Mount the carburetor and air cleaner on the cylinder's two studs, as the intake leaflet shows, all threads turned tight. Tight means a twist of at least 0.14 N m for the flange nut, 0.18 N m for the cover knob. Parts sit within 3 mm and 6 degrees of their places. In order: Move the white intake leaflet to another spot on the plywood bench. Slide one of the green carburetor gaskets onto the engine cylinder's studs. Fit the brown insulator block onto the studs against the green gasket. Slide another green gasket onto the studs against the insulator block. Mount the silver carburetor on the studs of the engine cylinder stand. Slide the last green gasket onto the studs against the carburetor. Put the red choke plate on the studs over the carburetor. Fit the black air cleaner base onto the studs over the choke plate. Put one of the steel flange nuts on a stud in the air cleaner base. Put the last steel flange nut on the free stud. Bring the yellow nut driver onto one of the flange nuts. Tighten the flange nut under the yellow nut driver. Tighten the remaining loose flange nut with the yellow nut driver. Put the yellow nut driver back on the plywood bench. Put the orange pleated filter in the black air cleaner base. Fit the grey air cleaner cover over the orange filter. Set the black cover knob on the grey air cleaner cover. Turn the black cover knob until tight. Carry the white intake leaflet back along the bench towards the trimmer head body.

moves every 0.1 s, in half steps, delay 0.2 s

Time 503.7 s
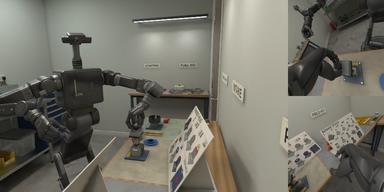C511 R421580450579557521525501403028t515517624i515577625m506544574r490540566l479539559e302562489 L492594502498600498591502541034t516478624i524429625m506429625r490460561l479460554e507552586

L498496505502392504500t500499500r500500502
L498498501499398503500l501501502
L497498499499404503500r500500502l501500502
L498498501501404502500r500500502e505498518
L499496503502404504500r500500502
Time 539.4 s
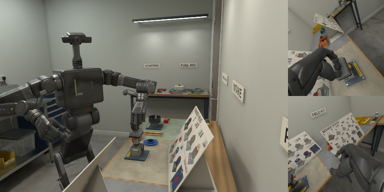C511 R421580450579557521526500403028t515517624i515577625m506544574r490540566l479539559e302561489 L492594503497600498522503597035t515478625i524428626m506428625r490460566l479461560e513556603

hold
hold
Lt500495500i500506500m500504500
Lt500494500m500510500
Li500506500m500505500
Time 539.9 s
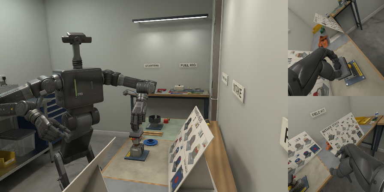C511 R421580450579557521526500403028t515517624i515577625m506544574r490540566l479539559e302561489 L492594503497600498522503597033t516478625i524429626m506429625r490460566l479461560e513556604

Lt499495500i500506500
Lt500495499i500503499m500502499
Lt500489497i499505498m500506498r500500498l501499498
Lt501487496i499505497m500507497r500500497
Lt501487496i499507498m500508497l501500497
L499496503500510500500r500500497l501500497
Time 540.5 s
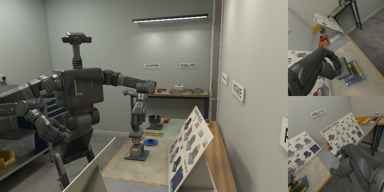C511 R421580450579557521526500403028t515517624i515577625m506544574r490540566l479539559e302561489 L493594503497600498522503597023t515472624i524435625m506434625r490460564l479461558e513556604

L499496503499536498500t501488497m500507498r500500497
L499496503499560498500r500500497l500500498
L497496504499574498500t501487497i499508498r500500497l500500498
L497496506497576499500t501487497i499510498l500500498
L497496506497578499500t500485496i499511497m500507498r500499497l500499498
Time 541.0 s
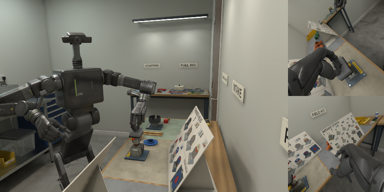C511 R421580450579557521525501403028t515517624i515577625m506544574r490540566l479539559e302561489 L493594502498600498551503586021t516471624i524435625m506436625r490460560l479461555e512557600

L497498506497578499500t500484495l500499498
L497496506499578498500t499485495e472484429
L498496508499572498500r500499499l500499498
L498496508499556498500
L499496510500538500500
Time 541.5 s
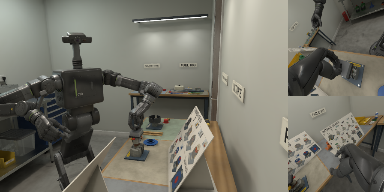C511 R421580450579557521525501403028t515517624i515577625m506544574r490540566l479539559e302561489 L493594502498600497591503542020t518471624i524435626m506437625r490459557l478459552e506555586

L499498510500528500500t496484495r499499499l500499500
L500498512502528499500
L501498511502528499500
L500496509502524499500
hold
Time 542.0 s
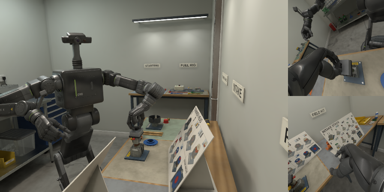C511 R421580450579557521525501403028t515517624i515577625m506544574r490540566l479539559e302561489 L492594502497600498598503518021t519471624i524435626m506437625r490458556l478458551e502553579

L501498506499506498500
Lt496486496i498508498r500499499
Lt497488496i499505498m500506497
Lt497490498i499504499m500505498
Lt499496499i500502499m500502499
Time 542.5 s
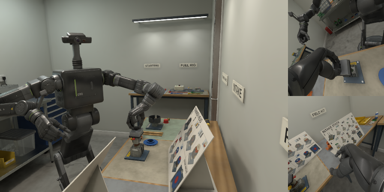C511 R421580450579557521526500403028t515517624i515577625m506544574r490540566l479539559e302561489 L492594503497600498599503511019t516471624i524438625m507436625r490457556l478458551e501553577

Lt500501500i500501500m500500501r500501500
L501498502500498500500t500501500i500499500m500499500
L501498502500496500500t500502500i500498500m500498500
Lt499502500i500498500m500498500
L501498502500492500500t499504500i500495500m500495500r500500501
L501498502501460502500t499505500i499493500m500495500r500500503l500500503
L501498502503418501500i499493500r500501503l501502505e545518582
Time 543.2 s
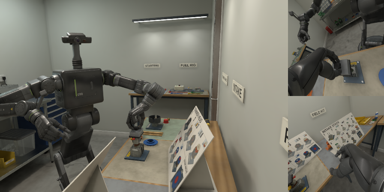C511 R421580450579557521525500403028t515517624i515577625m506544574r490540566l479539559e302561489 L492594503498600498599503513025t516474624i525435625m507433626r490458556l478458551e501553578

L501498506504388503500i499496500r500502507l501502506
L499498507502380504500i500499500r500501505l500501503
L498496505500384504500i500501500r500500504l500500502
L496496502499394503500r500500502l500500502
L496498502502400504500r500500502
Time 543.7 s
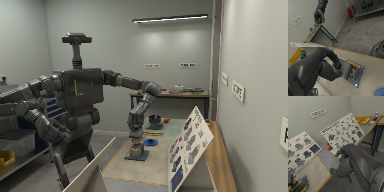C511 R421580450579557521526500403028t515517624i515577625m506544574r490540566l479539559e302561489 L493594503498600499566502575035t516478624i524427625m507428626r490460563l478460557e512556598

L496500502502400504500r500500502e504512523
L499498503502398504500l501501501e487546498
L501498502501390502500e478558476
L503498501504382503500
L503496501501406502500
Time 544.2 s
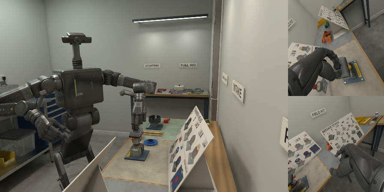C511 R421580450579557521526500403028t515517624i515577625m506544574r490540566l479539559e302561489 L492594503497600498490501599035t515478624i524428625m507428626r490460566l478461559e511562602

L501496502500448500500
hold
hold
hold
Lt500496500i500504500m499505499
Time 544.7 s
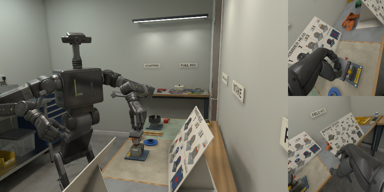C511 R421580450579557521525500403028t515517624i515577625m506544574r490540566l479539559e302561489 L492594503498600497442501582035t515478624i524428625m507428626r490460566l479461559e509564597

Lt500491500i500509500m499506499
Lt499490500i500507500m500506500
Lt499496500i500502500m500505500
Lt500502499i500499499m500504500
Lt500495499i499504499m500502499
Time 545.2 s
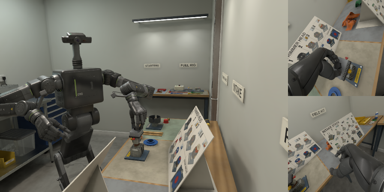C511 R421580450579557521525500403028t515517624i515577625m506544574r490540566l479539559e302561489 L492594503498600498442501582025t515473625i524433626m506434626r490460566l479461559e509564596

Lt501488497i499508498m500504498r500500498l500500498
Lt501485497i499509499m500504498r500500497
L500498504500510500500m500505498l501500497
L502498504500540500500r500500497
L502498504499570498500r500500497l501499497
L502498504497586499500t500486496i499507498m500506498
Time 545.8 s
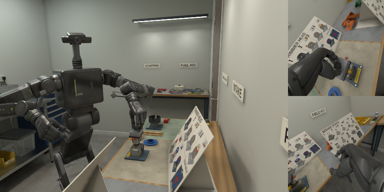C511 R421580450579557521525500403028t515517624i515577625m506544574r490540566l479539559e302561489 L492594503498600498446501584022t516471624i524435626m506435625r490460563l479461557e509564598

L502498504497590499500t497484495m500506498r500500497l500500498
L501498502497592499500t495483495i498509497m500507498l500500498
L498498501496592497500t492484495m500506498r500499497l500500498
L498498501495594498500t491484495m500505498l500499498
L494498501497594499500t496487495i499512496r500499498
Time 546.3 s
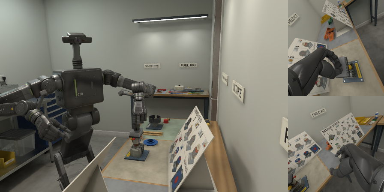C511 R421580450579557521526500403028t515517624i515577625m506544574r490540566l479539559e302561489 L493594503498600499511501599020t520470624i524433626m506437624r490460559l479460553e511562602

L493498504497594499500i499513496m501501499r500499498l500499499
L491496505497588499500
L490496508497570499500t493487496i500512497r499499499l500499499
L490496508499550498500
L491496509499538498500t490486496i500511497m501499500r500499499
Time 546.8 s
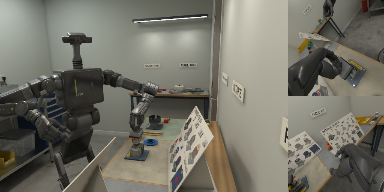C511 R421580450579557521525501403028t515517624i515577625m506544574r490540566l479539559e302561489 L494594502497600498573504569018t520469624i523433626m505440623r490458556l478459552e508561592

L491496509500536500500
L498496505500498500500
Lt489486495i499513497
Li499514496
hold
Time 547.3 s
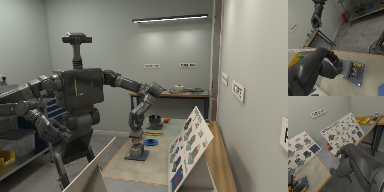C511 R421580450579557521526501403028t515517624i515577625m506544574r490540566l479539559e302561489 L494594502497600497583504556018t520469624i523432626m506439624r490457556l478458551e507561590

L497498504500504500500
L499498503500500500500
hold
hold
hold
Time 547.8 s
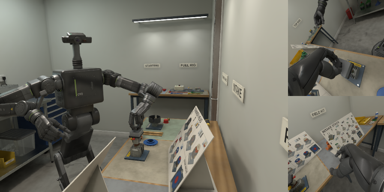C511 R421580450579557521526500403028t515517624i515577625m506544574r490540566l479539559e302561489 L494594502498600497581504559018t518469624i523432626m506439624r490457556l478458551e507561590

hold
Lt495493498i500507499
Lt499500500i499500500
Lt500501500i500499500m500499500
Lt499502500i500498500m500498500
Lt499502500i500498500m500497500
Lt499502500i500497500m500496500
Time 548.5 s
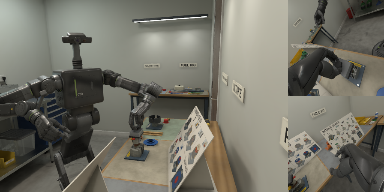C511 R421580450579557521525500403028t515517624i515577625m506544574r490540566l479539559e302561489 L494594502498600497581504559021t519471624i523431626m506438624r490457556l478458551e507561590

Lt498506500i500496499m500491501r500500503l500501503
Lt497506500i500499499m500489501r500501503
Lm501491501r500502507l501502506
Lt498502500m501497501r500501504l500501503
Lm500501500r500501503l500500503
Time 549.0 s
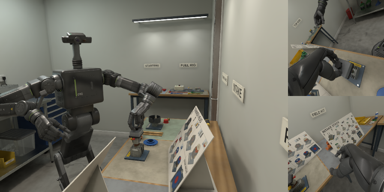C511 R421580450579557521526500403028t515517624i515577625m506544574r490540566l479539559e302561489 L493594502498600497581504558035t516477624i523428625m506427625r490459559l478460554e507561590

Lm500502500r500500502l500500502
hold
Lr500500502
Lr500500502l501500501
R502492504500498500500 L501494502t500504500i500497500m500497500
R513472502498490505500e512470480 L499478503500504500500t500505500i500495500m500495500r500500502l500500501
R523446496496484509500e526468468 L497458504l500501501
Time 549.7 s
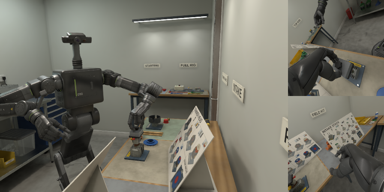C511 R421580450579557521526501403028t515517624i515577625m506544574r490540566l479539559e302561489 L494594502498600497581504558036t515478624i523427625m506428625r490459565l479460559e507561590

R531426494493478513500e547498461 L499442507500502500500
R534420495494474515500e565532460 L502436508501496502500
R538414499493470516500e586538453 L509440516505488504500
R543406499491468516500e601524447 L518450524508476507500
R543404499490468515500 L524470535513468511500
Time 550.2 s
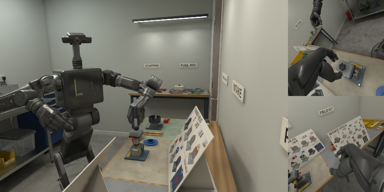C511 R427565449568566532542501409028t515517624i515577625m506544574r490540566l479539559e314562480 L494582503497600498580504559045t515483624i523423625m506423625r490459566l479461560e508555589

R543404499490468515500 L527482540514462513500
R532420501491474512500 L528490542515462515500
R518452504 L528496542512462514500
L527498540512462514500
L525500541510462515500
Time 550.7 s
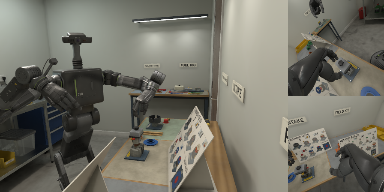C511 R435548448552575541561500421028t515517624i515577625m506544574r490540566l479539559e336560469 L500578511486599506560503580045t515483624i523423625m506423625r490459566l479461560e512555598

L525500541510464518500
L528500542508462518500
L530500543508462518500
L530500543508462518500e509500559
L528502542506464519500
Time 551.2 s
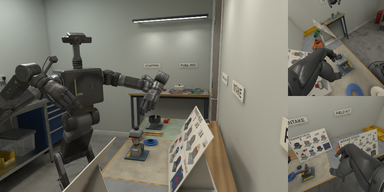C511 R435547449553575541561500421028t515517624i515577625m506544574r490540566l479539559e336560470 L506578521471595507532503595045t515483624i523423625m506423625r490459566l479461560e515557611

L528502542503464519500
L527500545503462519500
L527500545502462520500
L527500545500462521500
L527502545499462519500
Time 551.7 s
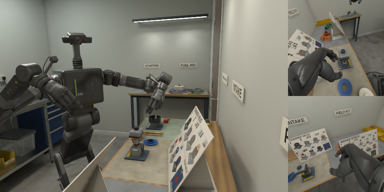C511 R435547449553575541561500421028t515517624i515577625m506544574r490540566l479539559e336560470 L512579530455589499501501600045t515483624i523423625m506423625r490459566l479461560e516558626

L527502545499462519500
L527502545496464518500
L527500545494464519500
L524500544494462519500
L524500544494462519500
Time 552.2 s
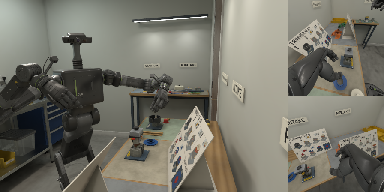C511 R435547449553575541561500421028t515517624i515577625m506544574r490540566l479539559e336560470 L518579539444581482471501596045t515483624i523423625m506423625r490459566l479461560e513559643

L522502545492462518500
L525502546491464516500
L523502547491462516500
L522502545489462517500
L522502545488462516500
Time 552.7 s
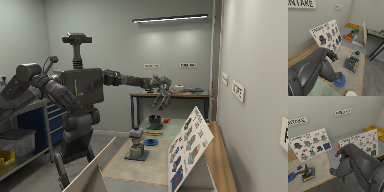C511 R435547449553575541561500421028t515517624i515577625m506544574r490540566l479539559e336560469 L524579549442571459443501582045t515483624i523423625m506423625r490459566l479461560e508556660

L522502545487464514500
L522502545486462512500
L517502539488468511500
L508500523492482507500
hold
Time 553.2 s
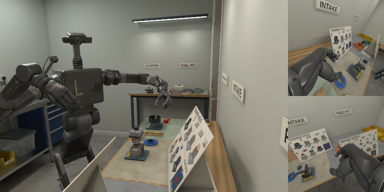C511 R435547449553575541561500421028t515517624i515577625m506544574r490540566l479539559e336560469 L530580558451559436421500561045t515483624i523423625m506423625r490459566l479461560e501547674

R499498498 L499498498
hold
hold
hold
L497498499
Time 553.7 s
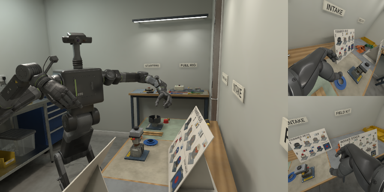C511 R435547449553575540561500421028t515517624i515577625m506544574r490540566l479539559e336560469 L530580558452557434419500559045t515483624i523423625m506423625r490459566l479461560e500546675

L496498497
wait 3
Ri500501500
Rt500495501i501507501m499500508
Rt500485501i504517501m499508528
Rt500476500i507524500m499534546
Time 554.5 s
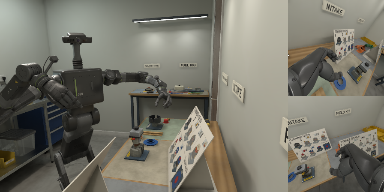C511 R435547449553575540561500421030t515516624i515578626m506543576r490540566l479539559e336560469 L530580558452557434419500559045t515483624i523423625m506423625r490459566l479461560e500546675

Rt500476498i505518499m501557541
Ri502510498m501547523
Ri503505498m501530504
Rm500514500
hold
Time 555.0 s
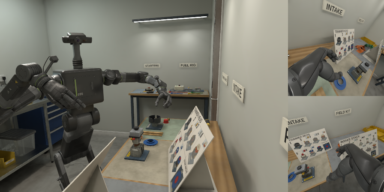C511 R435547449553575540561500421095t515489623i521601626m506596626r490540566l479539559e336560469 L530580558452557434419500559045t515483624i523423625m506423625r490459566l479461560e500546675

B501499500
B503494502
B508487505
B513478509
B519470512
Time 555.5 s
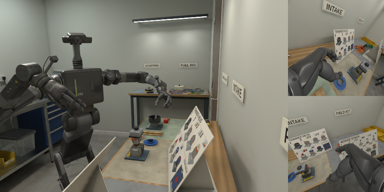C511 R436547448552575540561500421096t515488623i524601626m506606625r490540566l479539559e336560467 L530580558452557434419500559045t515483624i523423625m506423625r490459566l479461560e499546673

B523463514
B528456517
B531451519
B534446521
L501500497 B536443523
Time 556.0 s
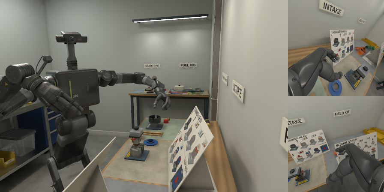C511 R438547426550575543565500424096t515488623i524601626m506606625r490540566l479539559e337560441 L526580541456557431416500554045t515483624i523423625m506423625r490459566l479461560e489546656

B539440524
B540439525
B540437524
B540438524
B539439524
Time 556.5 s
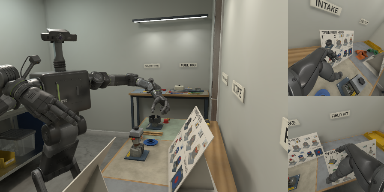C511 R444547398547575547571500430096t515488623i524601626m506606625r490540566l479539559e343560401 L522580520461557428412500548045t515483624i523423625m506423625r490459566l479461560e476546628

B537442523
B534447521
B531451519
B528457518
B523463515
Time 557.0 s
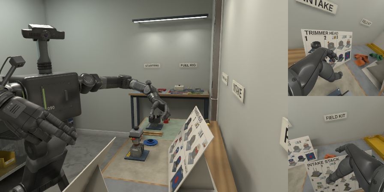C511 R452547368543575551576500436096t515488623i524601626m506606625r490540566l479539559e351560364 L521580495467558425409500541045t515483624i523423625m506423625r490459566l479461560e466546601

B519470512
B513478508
B509486505
R499496507
hold
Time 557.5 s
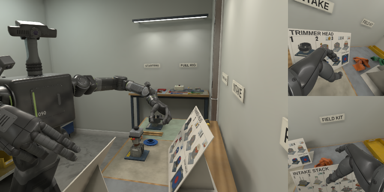C511 R457548352540575553579500439096t515488623i524601626m506606625r490540566l479539559e356560346 L521580482470558424407500536045t515483624i523423625m506423625r490459566l479461560e462546588

hold
hold
hold
hold
R509508495501490511500t500505502i500497500m500495500
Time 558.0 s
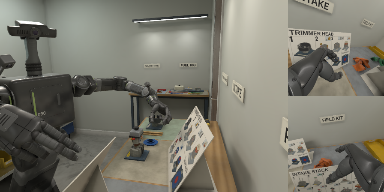C511 R458547352540575553579500439096t515488623i524601626m506606625r490540566l479539559e356560346 L521580482470557424407500536045t515483624i523423625m506423625r490459566l479461560e462546587

R518514499503480521500t500511502i500492500m500489500
R527518503503472530500t500511501i500492499m500488500
R530520504502472533500t500512500m500488500
R530522504499472532500i500494499m500488500
R529522502498472533500i500489500m500488500
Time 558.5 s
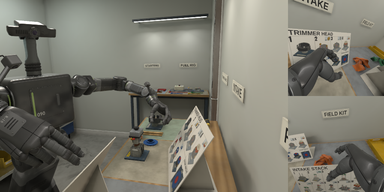C511 R461550352523578558586513450082t515497625i523592626m506595625r490540566l479539559e369557346 L521580482470557424407500536045t515483624i523423625m506423625r490459566l479461560e462546587

R526522502498472533500t500503498i500488500m500488500
R526520502496474534500t500508500i500490500m500495500
R527522503495474532500t500512500i500495500m500495500
R524524507492476532500t500503500i500499500m500498500
R515534515494480526500t500505500i500497500m500494499r500500498l500500498
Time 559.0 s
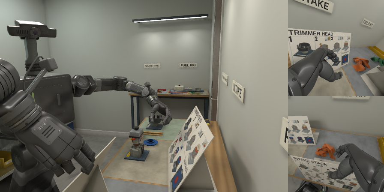C511 R466556352487580559588536469056t515509624i523579625m506580625r490540566l479539559e389549351 L521580482470557424407500536045t515483624i523423625m506423625r490459566l479461560e462546587

R503540521494486519500t500502500i500499500m500499500r500500501l500500501e522494511
R495530516497492511500m500499500r500500501l500500501
Rt500507499i500497499m500498499r500500499l500500499
R496500500t500502500i500501500m500501500r500500501l501500500
Ri500501500r500500501
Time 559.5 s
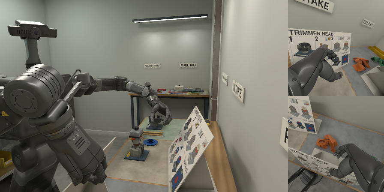C511 R468563355466578552584550479046t515515624i523576625m506576625r490540566l478539560e396546354 L521580482470557424407500536045t515483624i523423625m506423625r490459566l479461560e462546587

Rr500500501l500500501
hold
hold
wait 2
R493510508
R491520516
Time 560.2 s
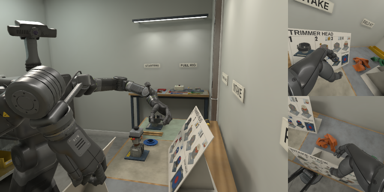C511 R468564356466578552584550479045t515517624i523577625m506577625r490540566l478539560e396546354 L521580482470557424407500536045t515483624i523423625m506423625r490459566l479461560e462546587

R487530523
R486528524
R486530524
R487526523
R493518516
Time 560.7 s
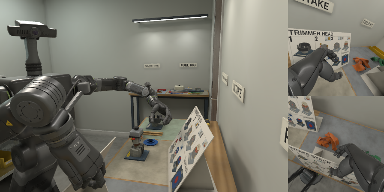C511 R466571361466578552584550479045t515517624i523577625m506577625r490540566l478539560e392552352 L521580482470557424407500536045t515483624i523423625m506423625r490459566l479461560e462546587

hold
hold
Rt500503500i500497500m500497500
R496498500t500509500i500492500m500492500
Rt500513500i500488500m500488500
Rt500512500i500488500m500488500
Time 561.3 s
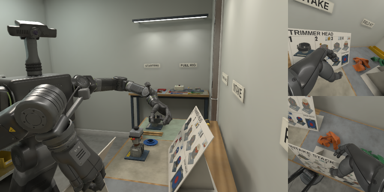C511 R466572362466578552584550479042t515518624i523575625m506575625r490540566l478539560e391554352 L521580482470557424407500536045t515483624i523423625m506423625r490459566l479461560e462546587

R497498499t500505499i500498499m500498499
Rt501516495i499492498m500492497r500500498l501501498
Rt500502500i500498500m500498500r499500500l501500500
Rt501510497i499493499m500494499r500500499l501500499
Rt502520492i499490497m500491496r500500497l500500498
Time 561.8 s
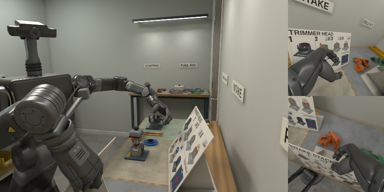C511 R466572362466578553584550479012t515535623i523562624m506562624r490540565l479539559e391554352 L521580482470557424407500536045t515483624i523423625m506423625r490459566l479461560e462546587

Rt503527487i498487495m499487494
Rt502517492i499494497m500493497r500500497l501500497
Rt503519490i499491496m500493497r500500497l501501498
Rt503522488i499490495m500492495l501501498
Rt503525487i498486495m499488495r500500497l500500498
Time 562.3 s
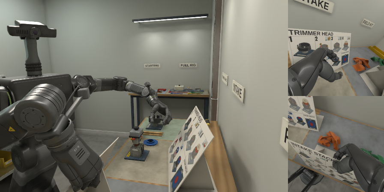C511 R466572362466578552584550479000t516543620i522556623m506555622r490540562l479540556e391554352 L521580482470557424407500536045t515483624i523423625m506423625r490459566l479461560e462546587

Rr500501497l500500498
Rt503525487m499488495l500500498
Rt504527486i498485494m500487494r500501498l500501498
Rr500501498
R489496501498500496500
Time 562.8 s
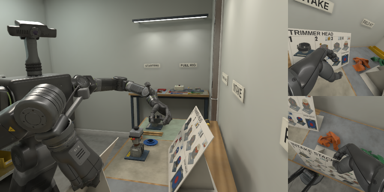C511 R466572362467578552584550479000t516542621i522554623m505554622r490541558l479540553e391554352 L521580482470557424407500536045t515483624i523423625m506423625r490459566l479461560e462546587

R476488506498500492500
R459480509497500486500t503529485r499501499l500501499
R445472512496500480500
R437470514495500475500
R433470514495500473500
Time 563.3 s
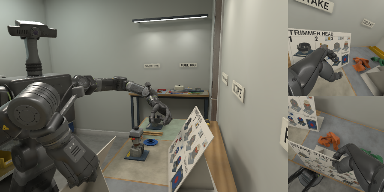C511 R462570363472581551587544478000t517542622i523554624m509554623r490542556l478541551e382556349 L521580482470557424407500536045t515483624i523423625m506423625r490459566l479461560e462546587

R435474515495500475500t503528484m496486493r500501500
R439478513495500478500
R454470512496500484500
R473454505
R491432500500500496500
